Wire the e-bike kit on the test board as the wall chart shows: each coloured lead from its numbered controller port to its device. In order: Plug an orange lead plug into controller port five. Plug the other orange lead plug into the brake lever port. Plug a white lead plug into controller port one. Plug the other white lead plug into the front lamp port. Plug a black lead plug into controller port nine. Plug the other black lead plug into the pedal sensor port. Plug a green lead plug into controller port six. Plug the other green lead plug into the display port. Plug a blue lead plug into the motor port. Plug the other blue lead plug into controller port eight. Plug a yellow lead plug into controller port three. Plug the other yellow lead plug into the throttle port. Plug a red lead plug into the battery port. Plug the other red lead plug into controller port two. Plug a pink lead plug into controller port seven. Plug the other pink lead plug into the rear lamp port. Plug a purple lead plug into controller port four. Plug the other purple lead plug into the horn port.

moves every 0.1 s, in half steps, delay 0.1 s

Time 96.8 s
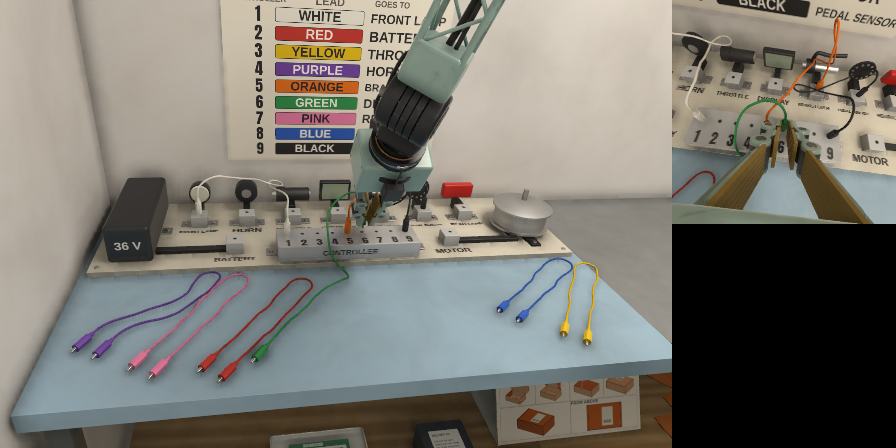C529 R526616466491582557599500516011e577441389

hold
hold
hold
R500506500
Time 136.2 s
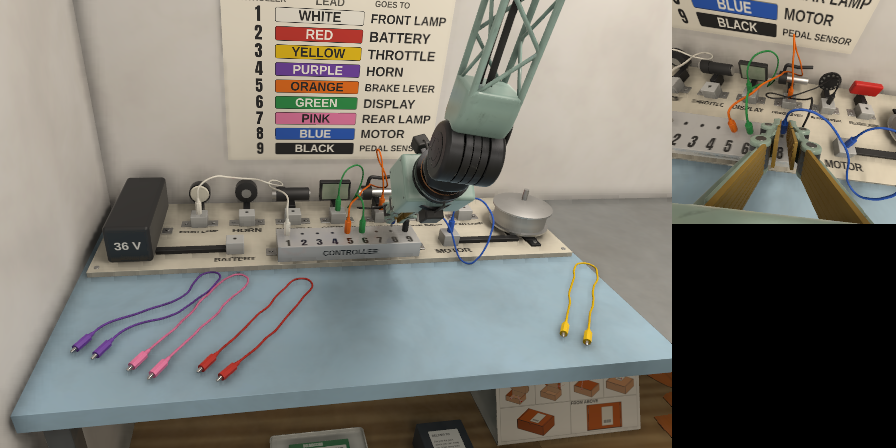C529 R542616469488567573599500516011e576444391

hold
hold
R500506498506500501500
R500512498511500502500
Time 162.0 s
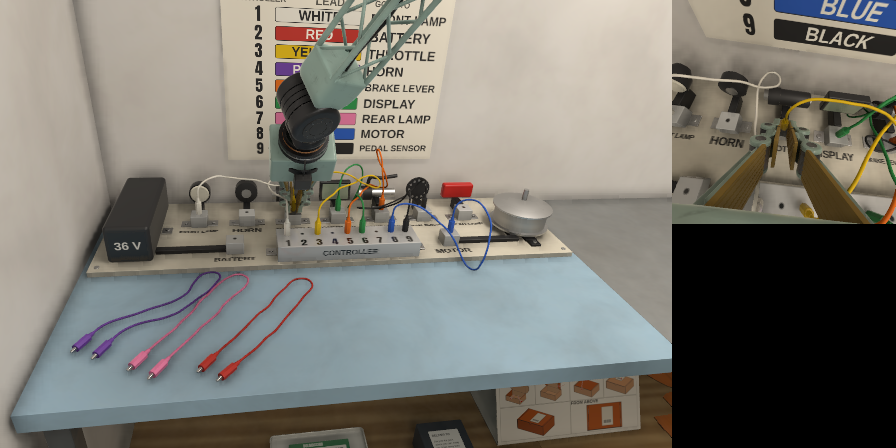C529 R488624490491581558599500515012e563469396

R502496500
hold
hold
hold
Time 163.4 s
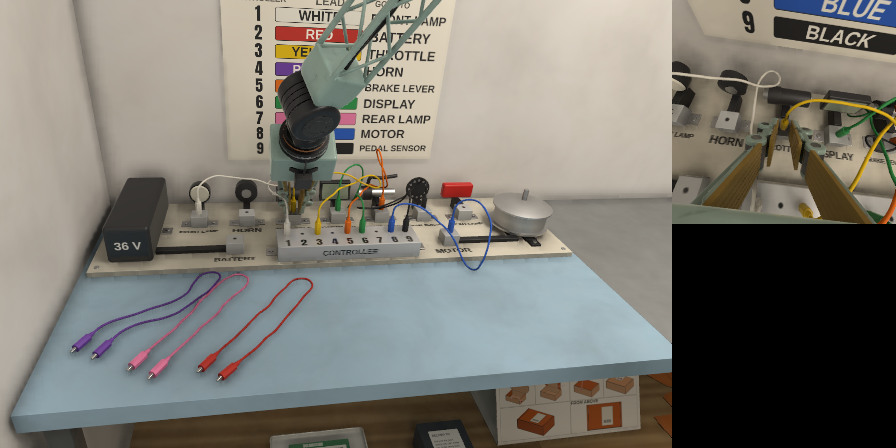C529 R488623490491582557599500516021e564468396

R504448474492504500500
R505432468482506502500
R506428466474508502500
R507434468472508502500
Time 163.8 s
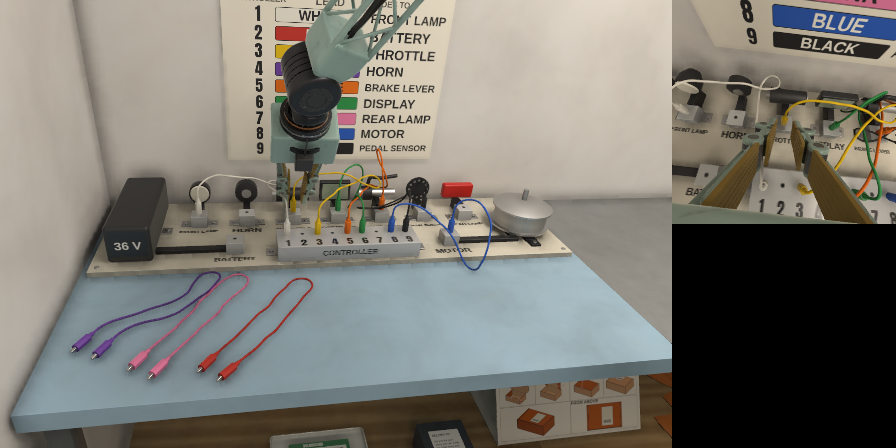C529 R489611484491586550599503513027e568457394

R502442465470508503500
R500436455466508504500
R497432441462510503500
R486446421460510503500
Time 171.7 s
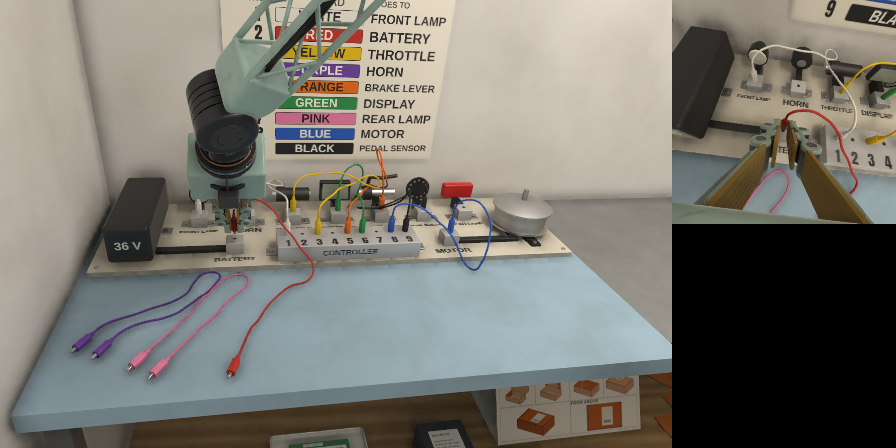C529 R460618457491582557599500516011e549471373

R500506500
R500512498502500500500
R500516500
R500516500
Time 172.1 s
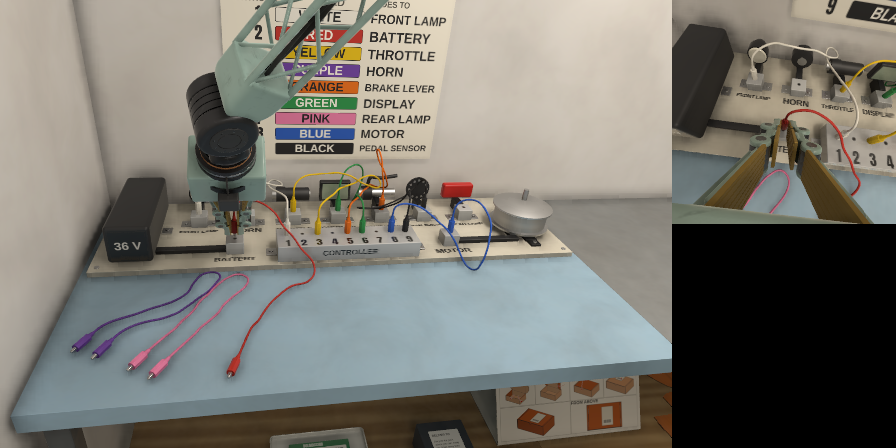C529 R460620456491582557599500516011e549472373

R500516500
R500518500
R500522500
R500524500
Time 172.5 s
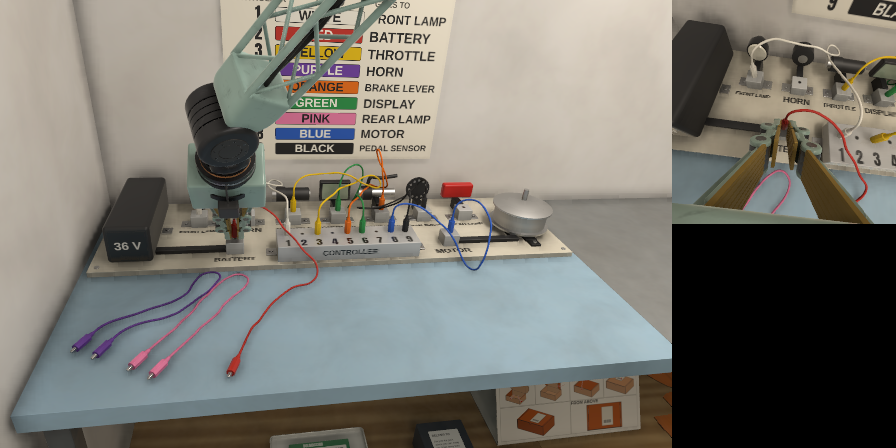C529 R460622456491581558599500516011e548474373

hold
hold
R500506500
R500500500
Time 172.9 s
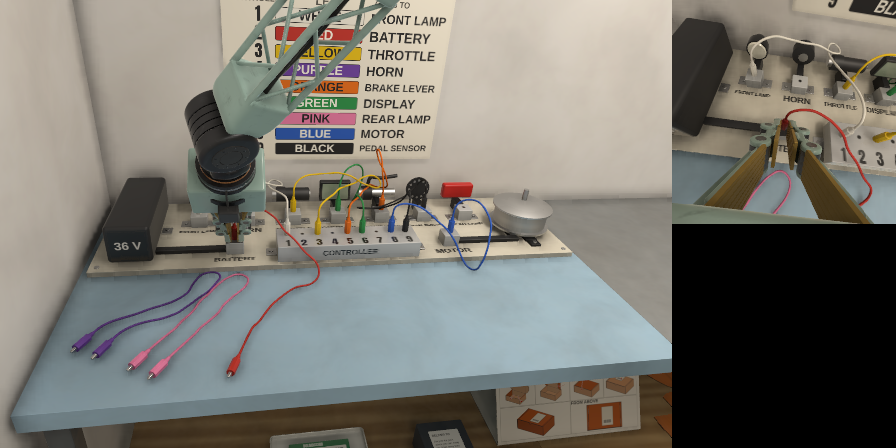C529 R460623456491581558599500516011e548475373

R500498500
hold
hold
R500500500500500500510
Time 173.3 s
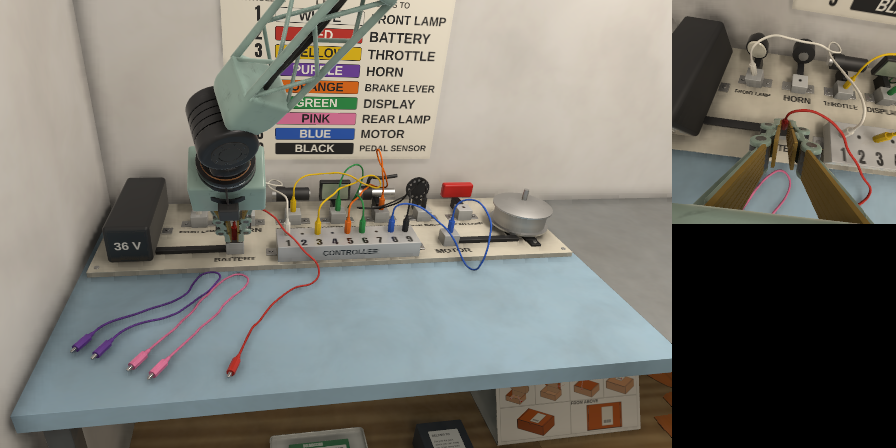C529 R460623456491581558599500516011e548475373

R500500500500500500509
hold
hold
hold
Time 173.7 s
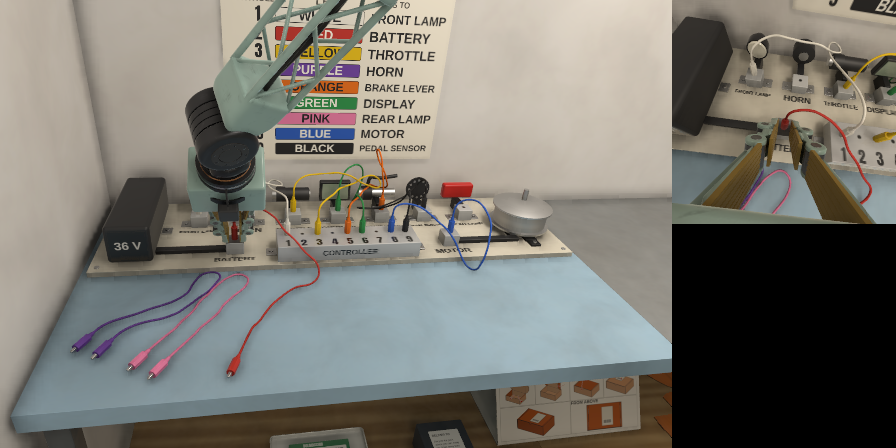C529 R460623456491581558599500516021e548475373

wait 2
R503490493
R503480485498500500506
R504462472490502500500
R508456463482504500500
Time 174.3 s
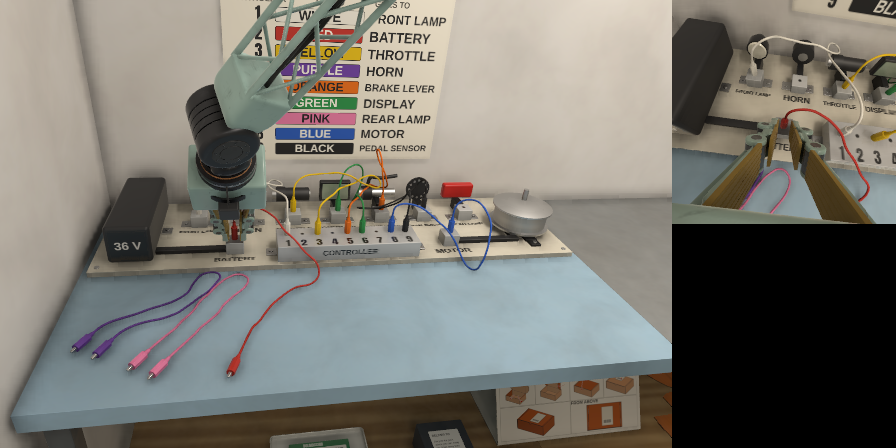C529 R461621454491582557599500516025e549471372

R511456457471506500500
R511464450463506500500
R510476444459506499500
R512484438456506498500
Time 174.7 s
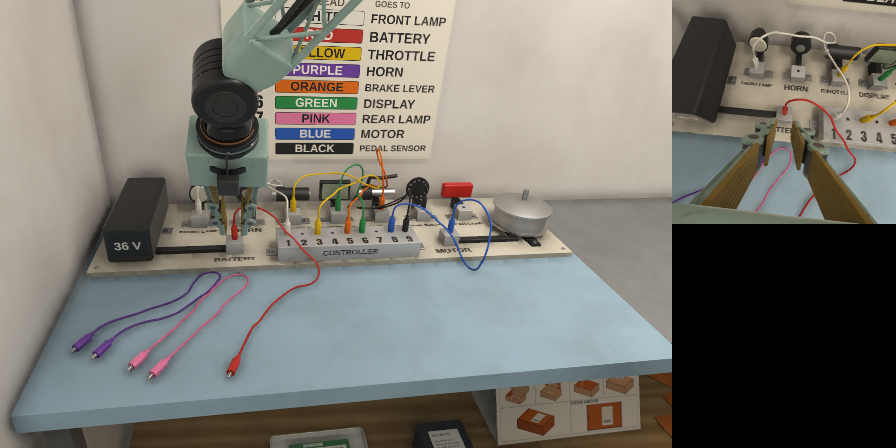C529 R463612445492591541599504512027e554461373

R511490434457506500500
R511494434455506500500
R513498431455508500500
R513500431455506500500
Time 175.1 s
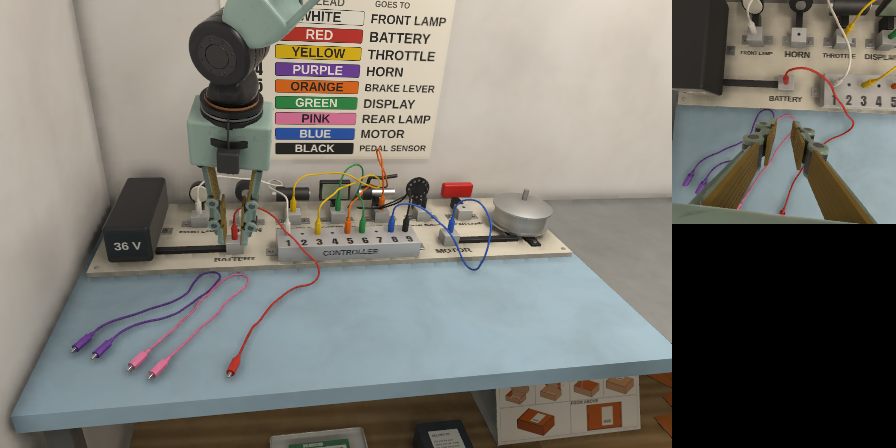C529 R465610432493598516600506505027e558458377

R513502431455506500500
R513502433455506500500
R513504431455506500500
R514502429455506502500
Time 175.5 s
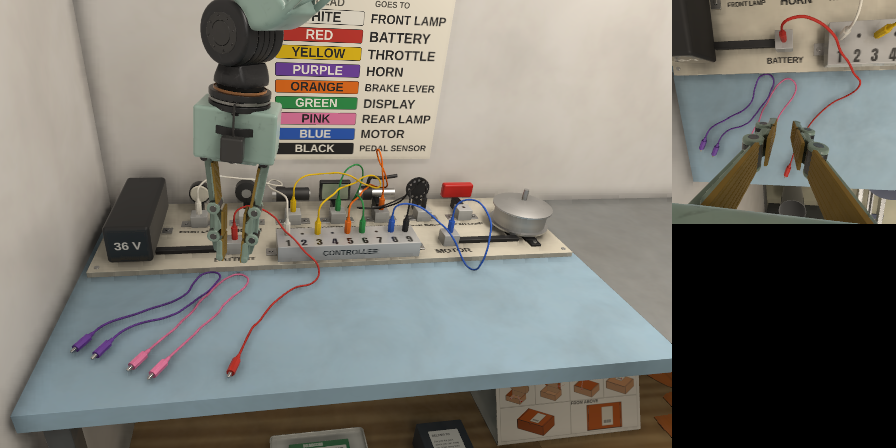C529 R467610420493599493600507499027e559459381

R515502431455508502500
R513502433455508502500
R513504433453506501500
R513506433453506501500
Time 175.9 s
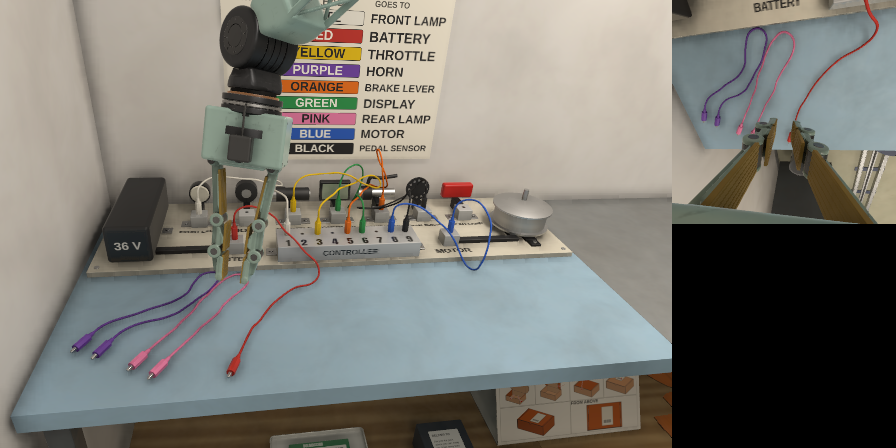C529 R470611404490593464599507491027e561463387

R514512437455506502500
R513518442455506502500
R511526450455506502500
R509538461455508502500
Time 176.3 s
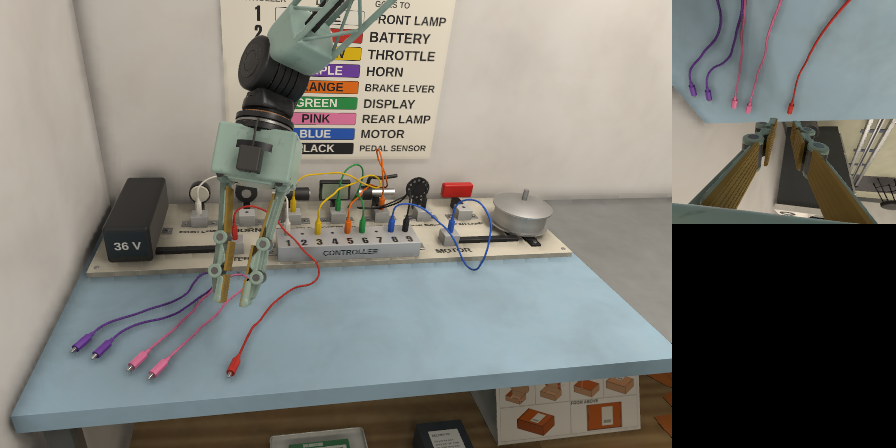C529 R473612392488581443599505486027e561469392

R505544478457508502500
R502544491462506503500
R500538500472504502500
R502528500482504502500
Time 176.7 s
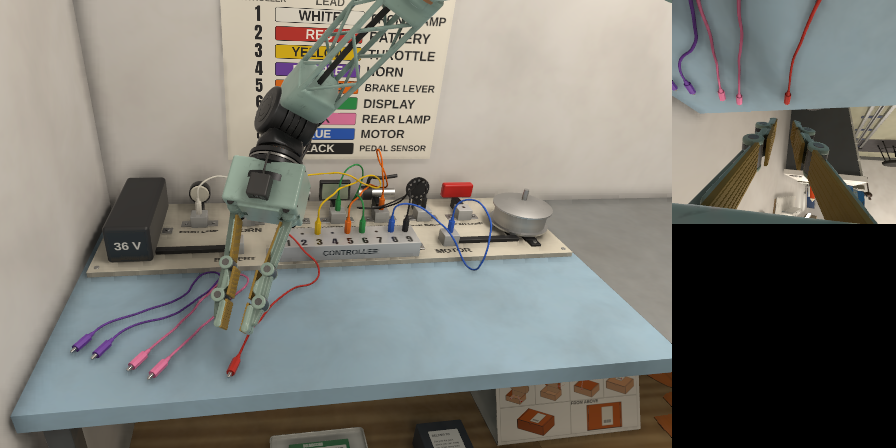C529 R474621387485562423598500481027e559491403

R500514500490502502500
hold
hold
hold
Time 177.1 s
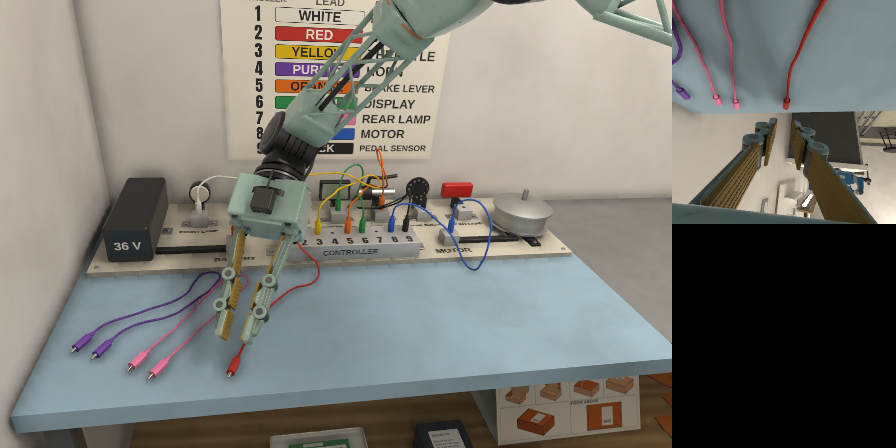C529 R474624387484557420598500480027e559495405

R500518500
R500536498500498500500
R499548496500496500500
R497548497500496500500
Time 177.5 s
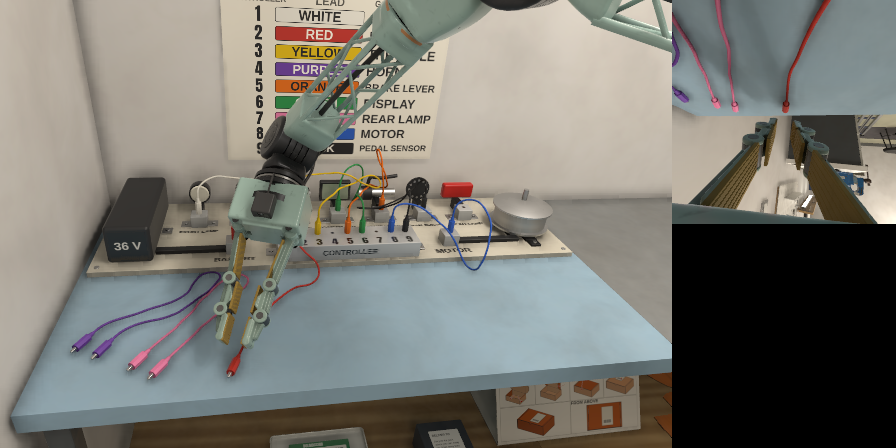C529 R474628387484557420598500481027e557500405

R500534498
R500522500
R500508500
hold
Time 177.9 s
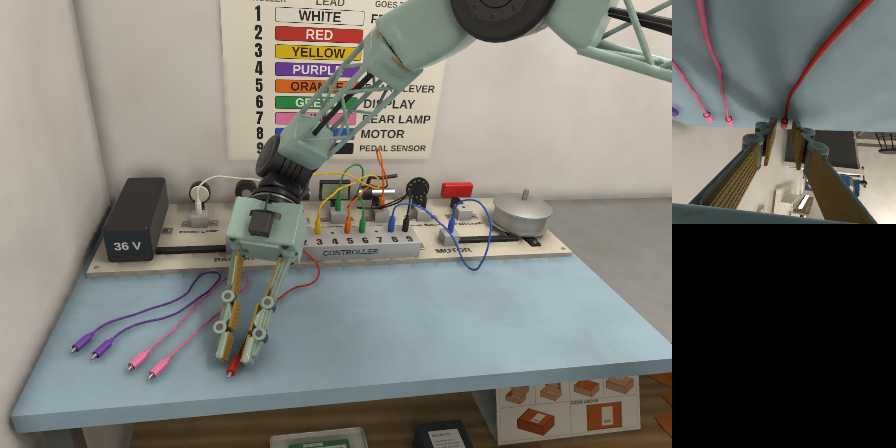C529 R474635387486557419598500482027e556505406

hold
R500502500500500500490
R500502500500500500490
R500502500500500500490
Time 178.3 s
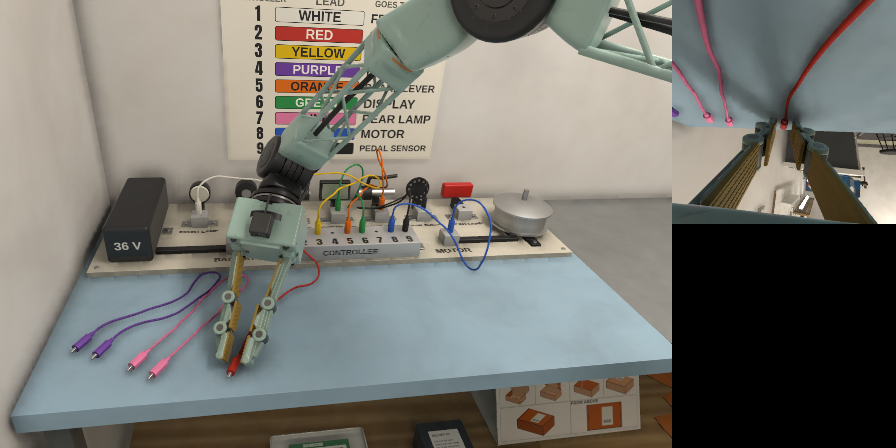C529 R474635387485557419598500482026e556505406

R500502498502500500477
hold
hold
hold
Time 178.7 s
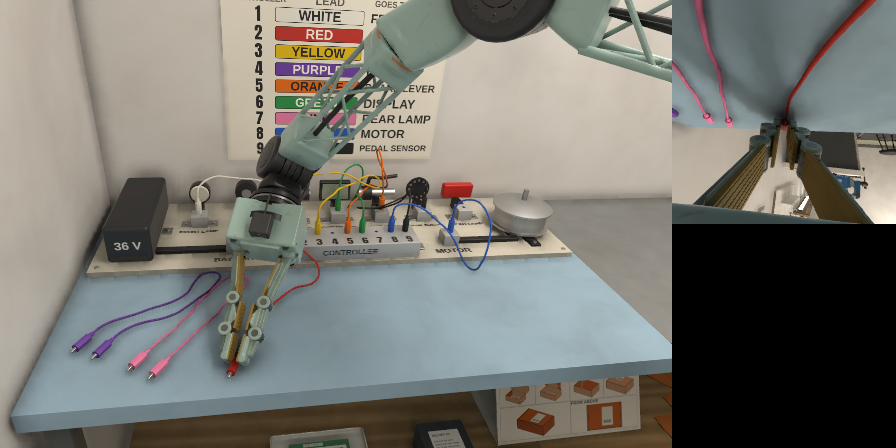C529 R474635387486557419598500482012e556505405

hold
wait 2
R500488500502500500500
R500472500506498501500
R500448498518496500500
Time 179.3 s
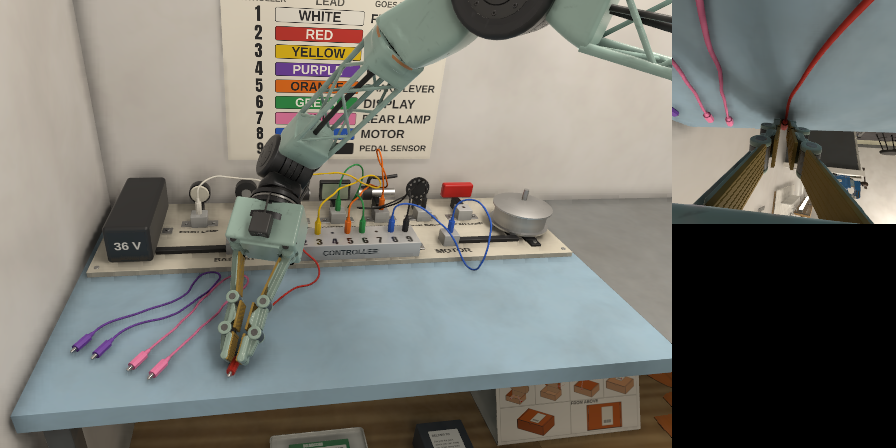C529 R474632387485558420598501482011e557502405

R500432498529494500500
R503418505538492497500
R507416521542492496500
R513424540542492496500
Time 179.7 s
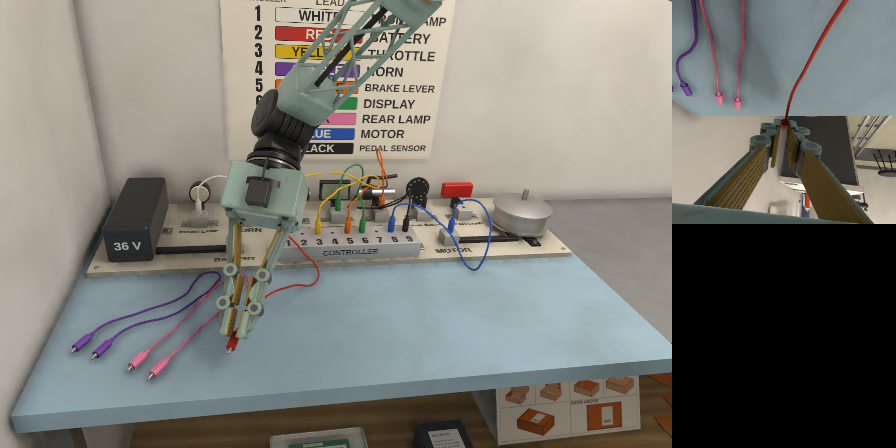C529 R474620387487572432599504485011e558483399

R519438557542492496500
R524456570540492497500
R529466580542492496500
R530474585543492498500
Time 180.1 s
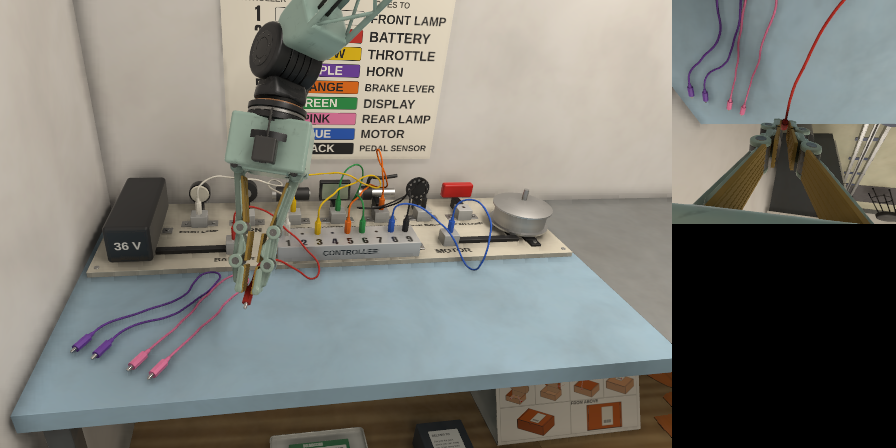C529 R479608399490588453599507491011e564461391

R530478585545492498500
R530480587544492496500
R532480585544494496500
R532480587544494496500
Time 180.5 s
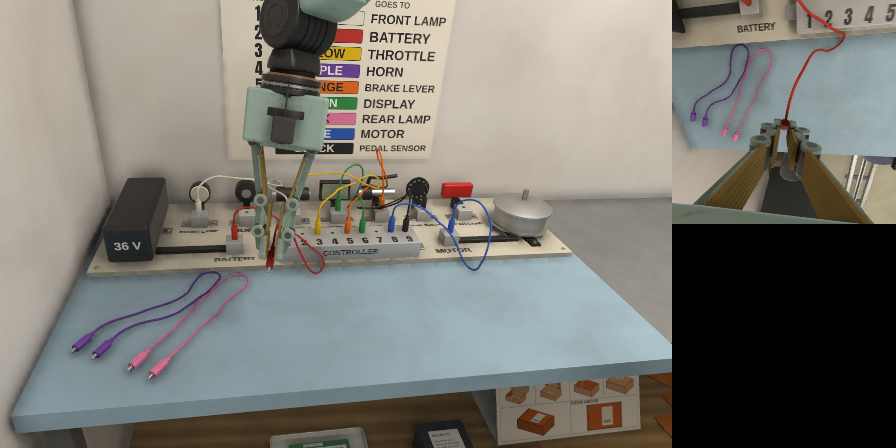C529 R486603418492598481600508499011e571447386

R530480587545494498500
R528486586547494497500
R528488588547494497500
R523490589547494497500
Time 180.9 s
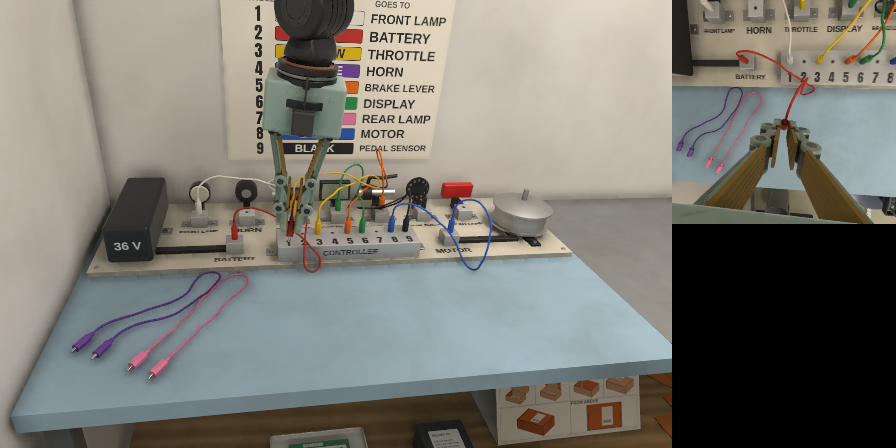C529 R492600436492599509600507506011e575439382

R516496589544494496500
R511504582542494496500
R505512575538496497500
R502520561537496500500
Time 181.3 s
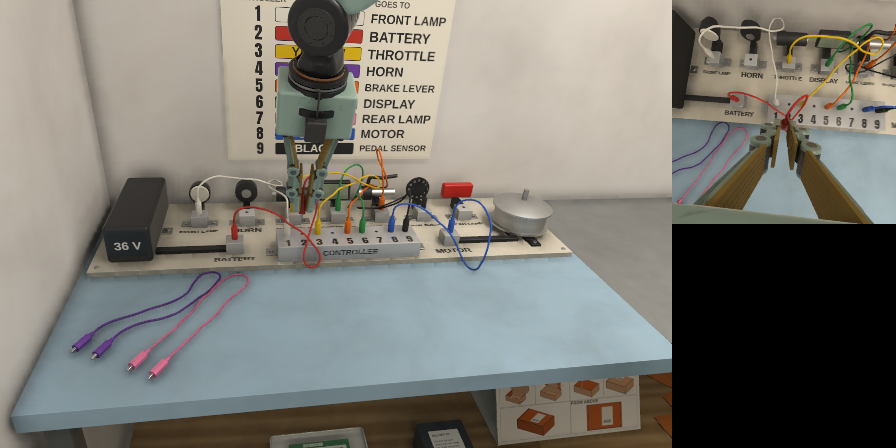C529 R495601453493594533599504511011e574439382

R498530546535496500500
R497536533533496501500
R497544523529496500500
R497552515523496501500
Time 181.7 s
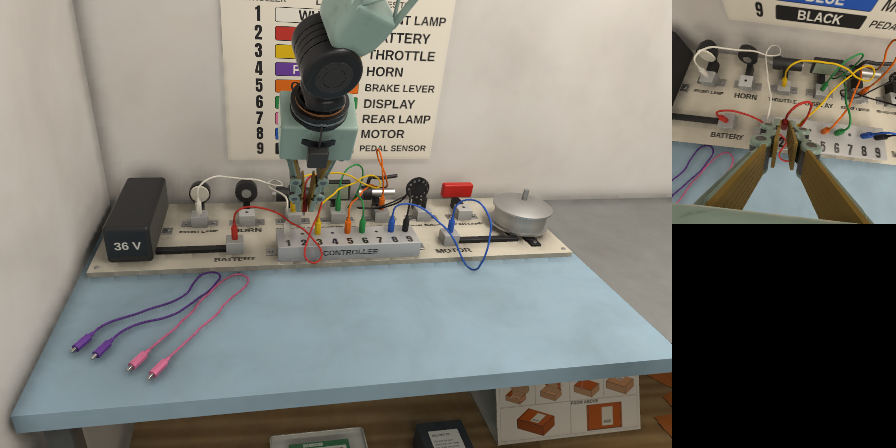C529 R495608461491586551599501515011e569445380

R497552505516498500500
R498540500
R500522498
hold
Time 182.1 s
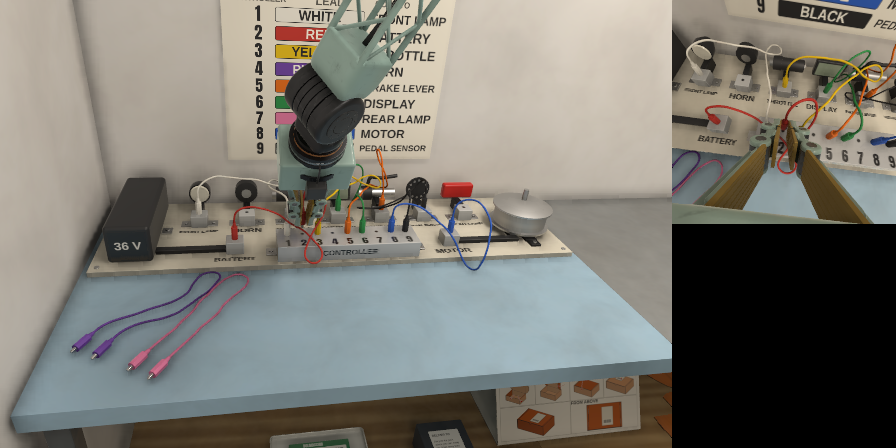C529 R495616461491582557599500516011e564451380

R500502502
hold
hold
hold
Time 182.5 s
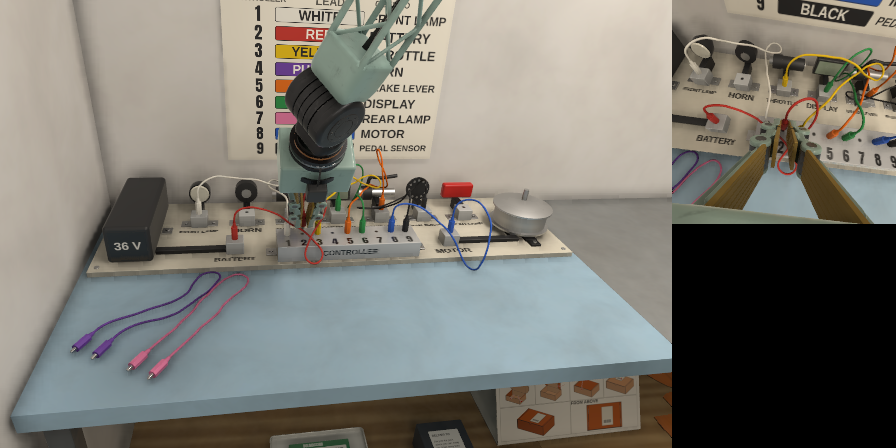C529 R495616461491582556599500516011e564451380

R500506500
R500512498502500500500
R500514500
R500514500
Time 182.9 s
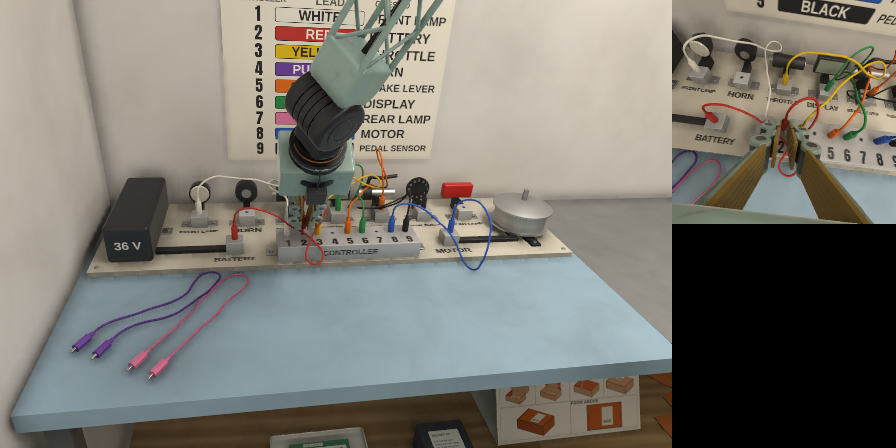C529 R495618461491582557599500516011e563453380

R500516500
R500520500
R500522500
R500524500
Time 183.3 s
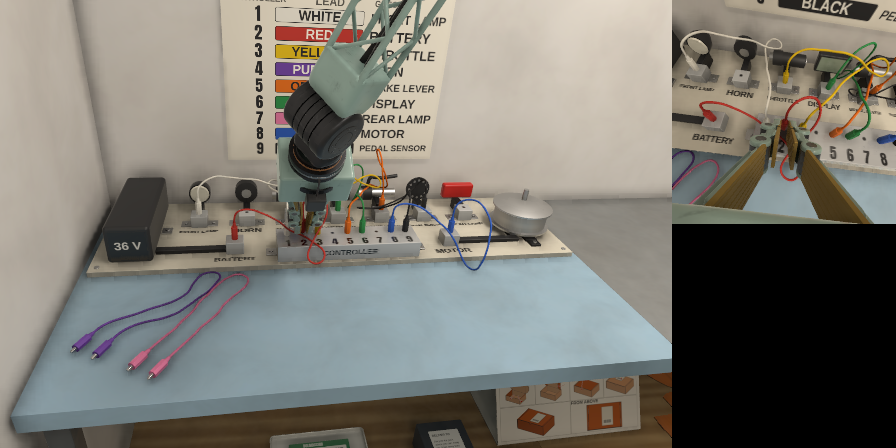C529 R495620461491581558599500516011e562455380

R500522500
R500516500498500500500
R500504500
R500498500
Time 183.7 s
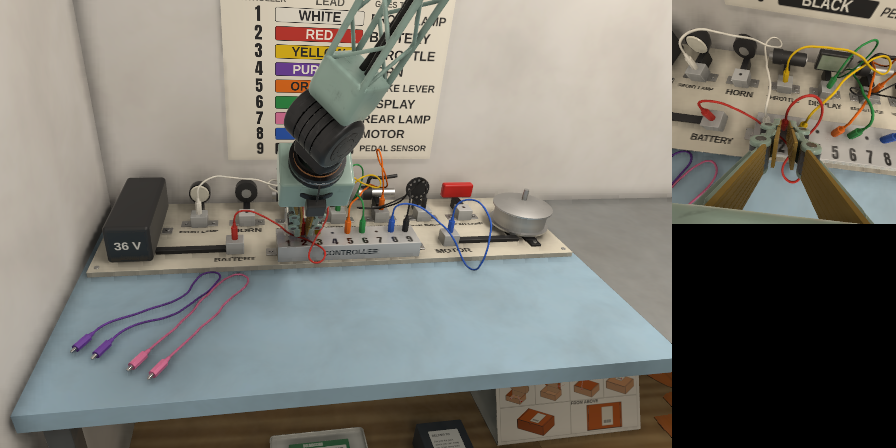C529 R495621461491580559599500516011e561456380

hold
R500498500
hold
hold
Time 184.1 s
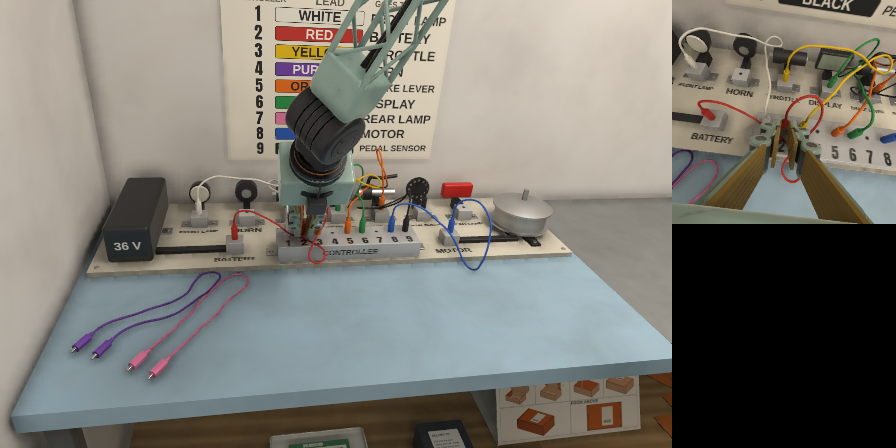C529 R495621461491581557599500516011e562455381

R500498500500500500510
R500500500502498501509
hold
R500502500500500500500
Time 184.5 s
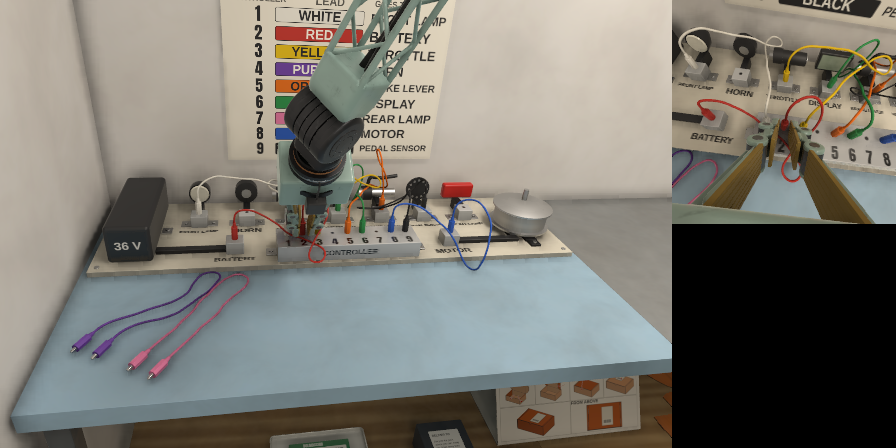C529 R495621461491581558599500516021e562455381

hold
R500500500
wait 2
R503490493
R502478483498500500506
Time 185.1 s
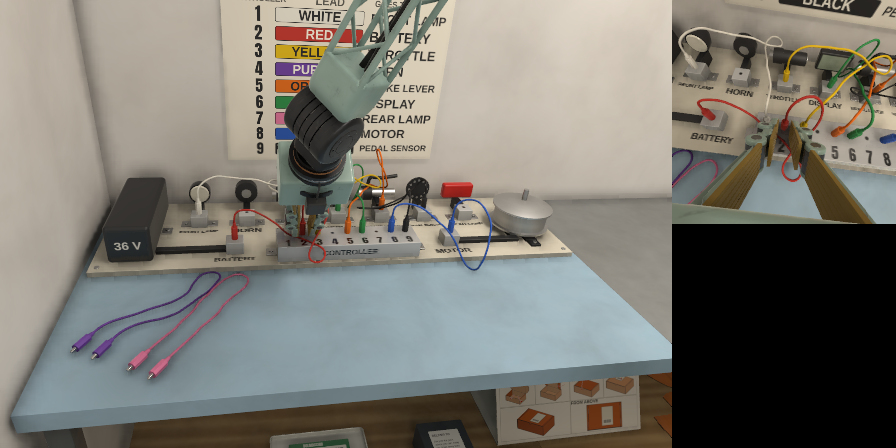C529 R495621461491581557599500516021e562455381

R503458469490504502500
R499452459482506502500
R490456455476508503500
R483470453472508502500
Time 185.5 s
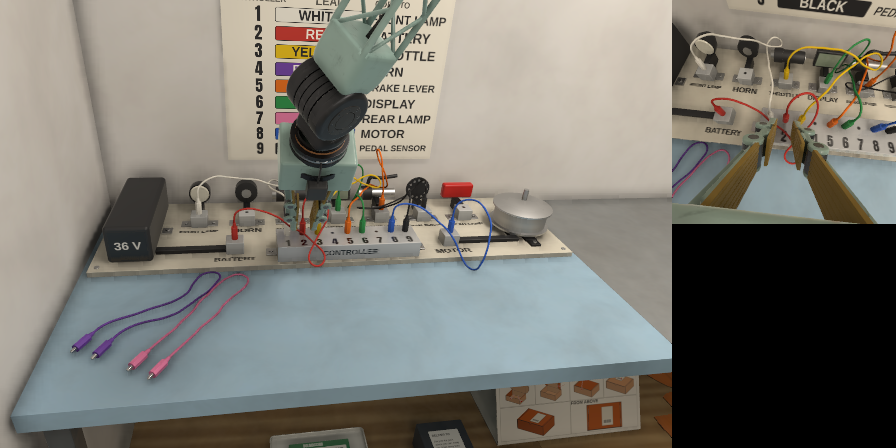C529 R495612453491586550599504512027e566446377

R475482452470508503500
R472488449468508503500
R466492448468510505500
R463496445466510506500
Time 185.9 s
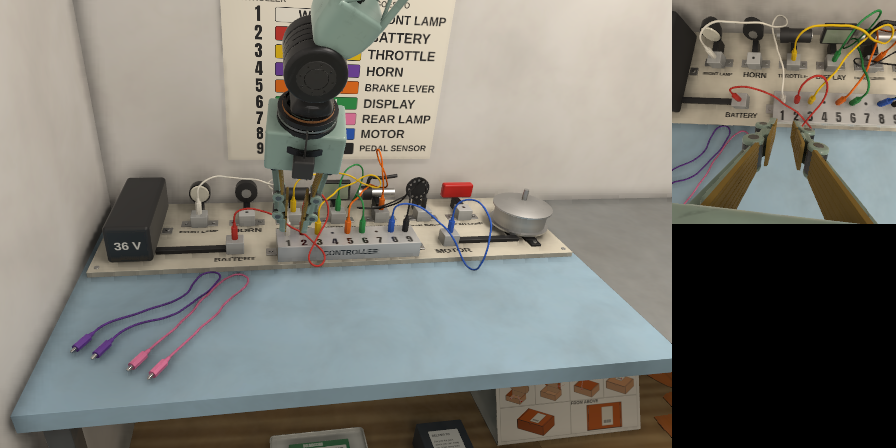C529 R489609443491594533600508505027e568443377

R457500440464510506500
R455500437463510507500
R449502432459510507500
R449504430457510510500
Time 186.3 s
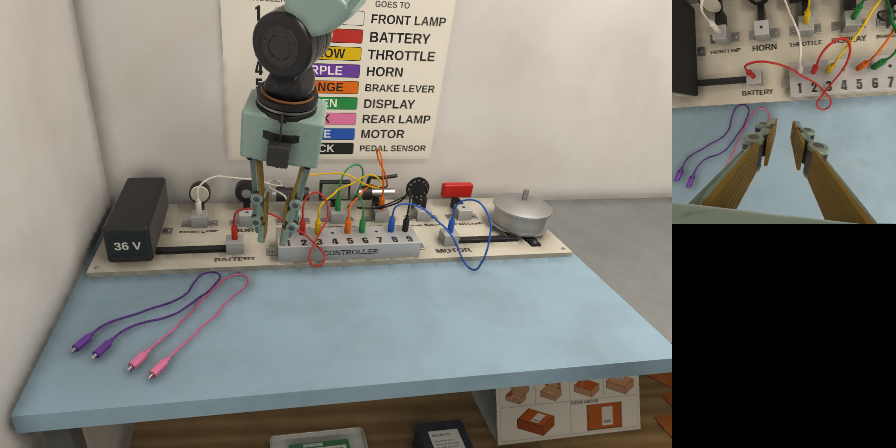C529 R480608430490599512599511494027e566446379

R447504428457512510500
R447504428457512510500
R447504428457512510500
R449506430455510510500
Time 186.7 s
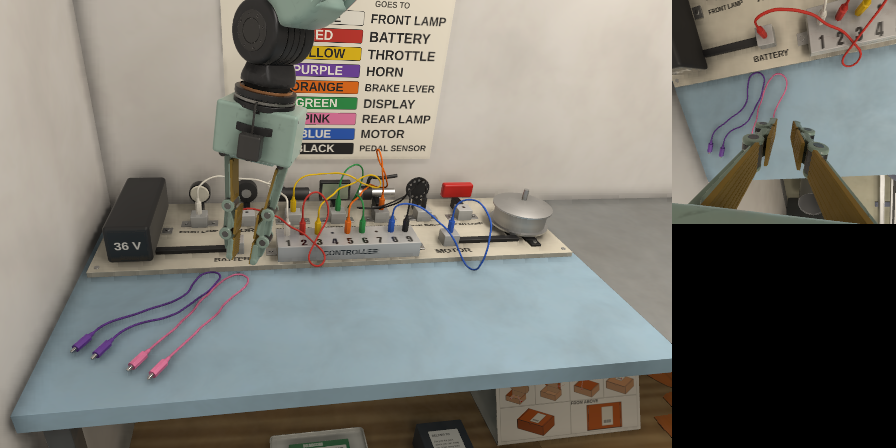C529 R470609416485598487598513482027e563453382

R448504428455510510500
R448506428455512510500
R448506426457512510500
R450506427458512512500
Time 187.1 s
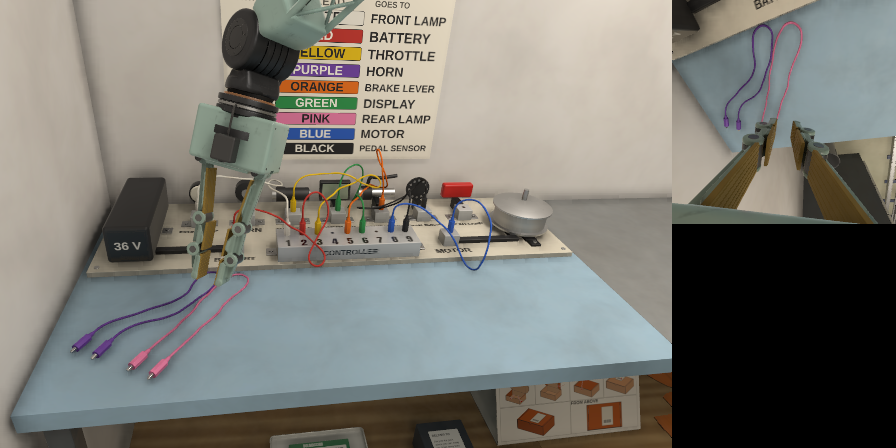C529 R459610401479590463595510471027e560463386

R451510429456514512500
R454516435456514512500
R460526443455512510500
R466536452457512510500
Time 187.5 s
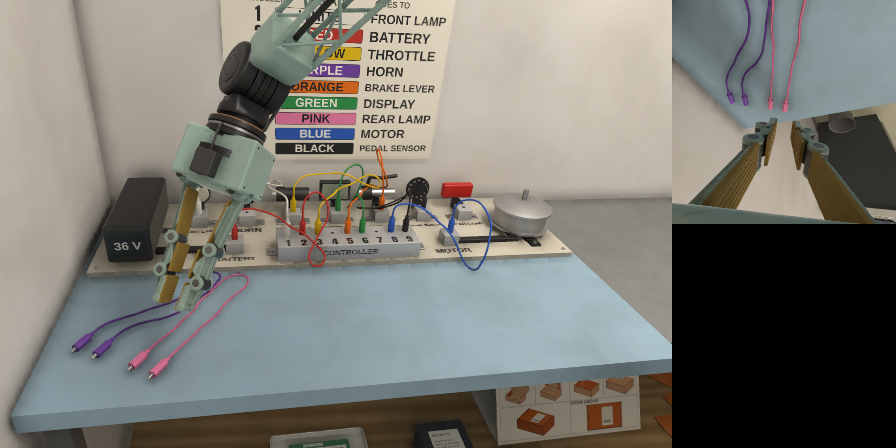C529 R450613388470576443592506460027e556476390

R479546472457514510500
R491550488463512510500
R500542500474508510500
R500528500485506507500
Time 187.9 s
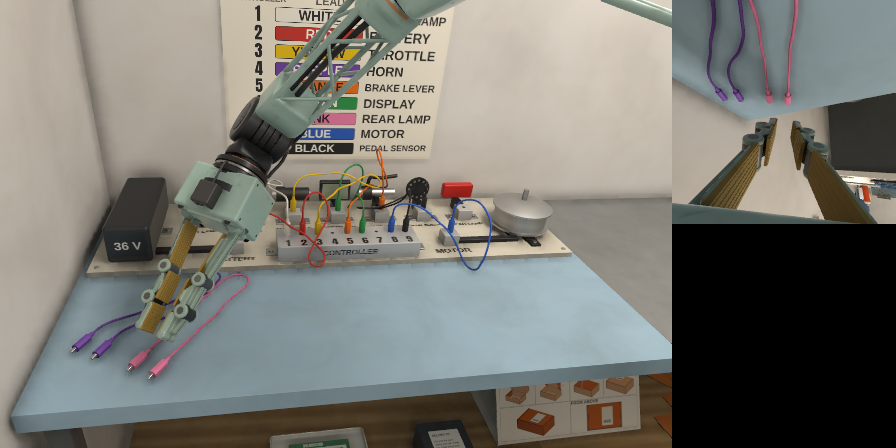C529 R447621384464562430589500454027e554489395

R500512500493504504500
hold
hold
R500518500500494500500
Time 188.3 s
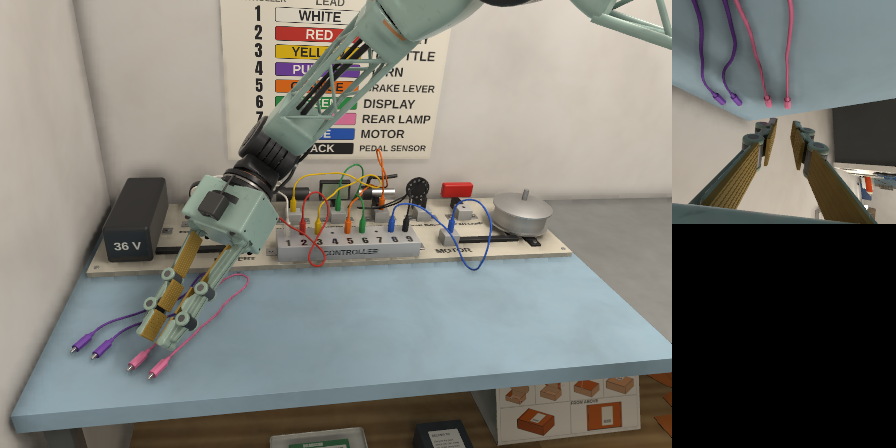C529 R447624384461557428588500452027e554495398

R498538500500488500500
R498552500500484500500
R498548500498484500500
R500536500498490500500
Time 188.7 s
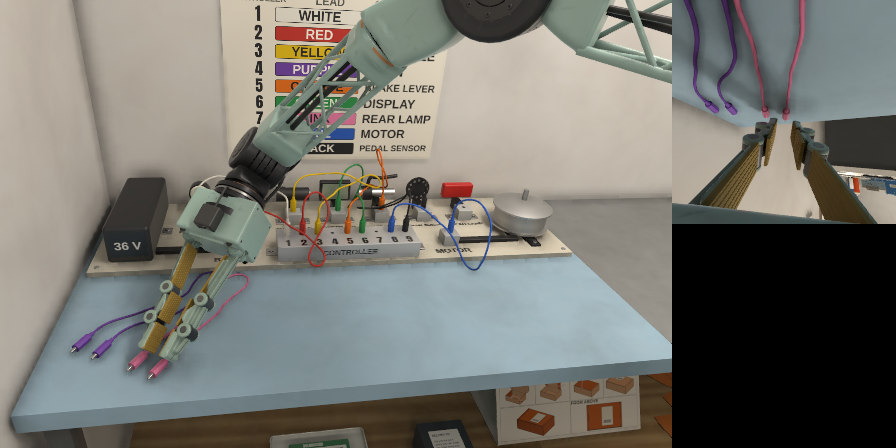C529 R447631384468558425592500460027e552504399

R500526498
hold
hold
hold
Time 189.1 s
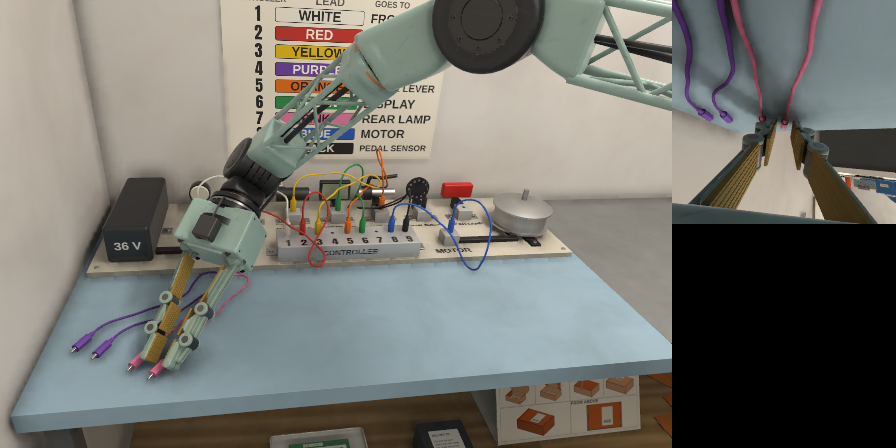C529 R447635384470557424593500463027e551513399

R500502500502500500490
R500502500502500500490
R500502500500500500490
R500502500500500500483
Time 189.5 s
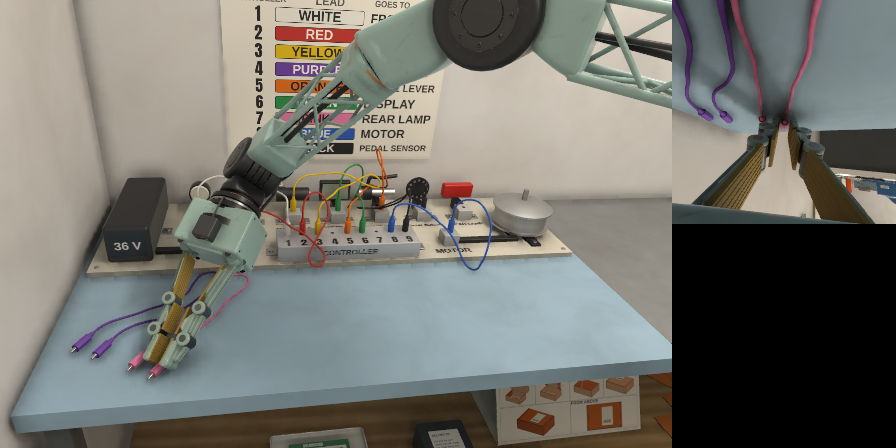C529 R447635384470558424593500463017e551512399

hold
hold
hold
hold
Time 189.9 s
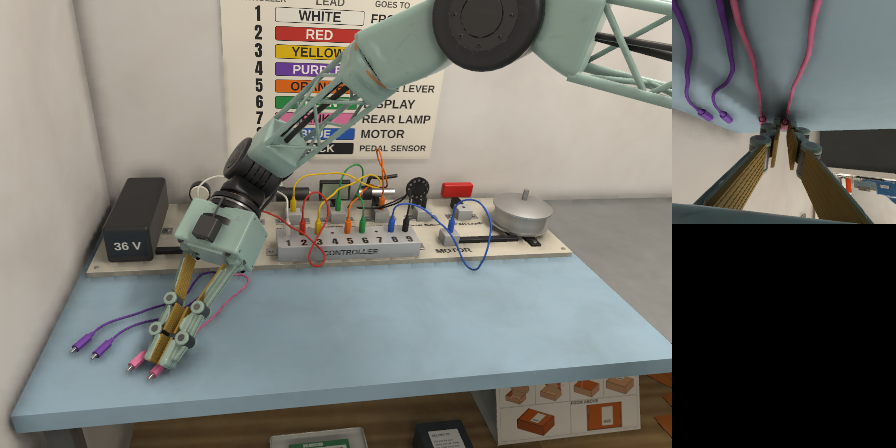C529 R447635384470557424593500463011e551512399

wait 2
R500488500
R500474500504500499500
R500446500512496499500
R502424500522494497500
R519412502530492495500
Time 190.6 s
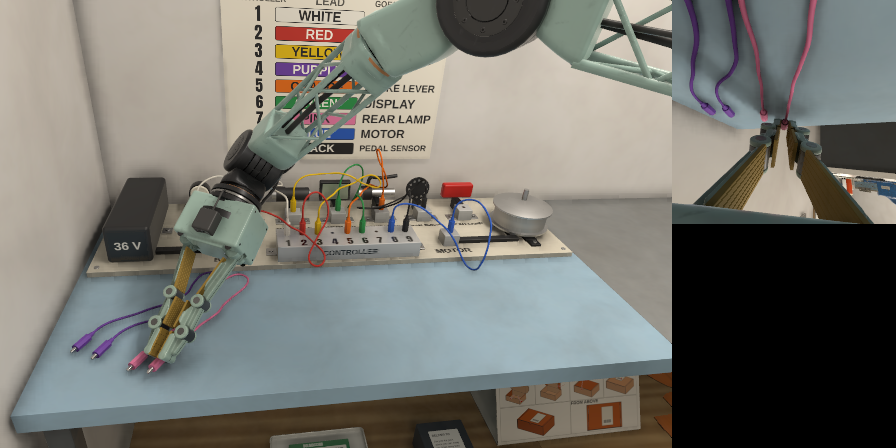C529 R447628384470560426593502463011e552500397

R541414507532490495500
R567432513531490493500
R586454519531488491500
R601474522531488491500
